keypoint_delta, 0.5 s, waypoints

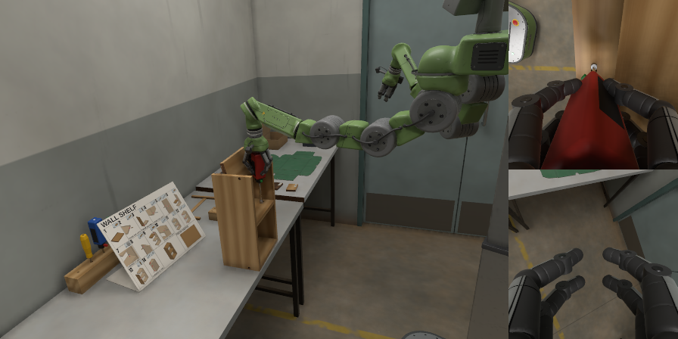R 646 340 1815, -8 87 49, 65 -33 69, 21, tips 19 -19 147, 18 19 147, -18 19 147, -18 -18 147. L -23 503 1318, 2 100 9, -92 -2 38, 22, tips 20 17 144, 18 -20 145, -18 -16 144, -18 15 144. Base. Camera 862, -3 35 94, 100 8 0

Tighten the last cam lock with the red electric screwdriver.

R500500500t500500500i500500500m500501500r500500500 L502502508515500495488499506t498468481i499549464m501544468r501457469 B500500500
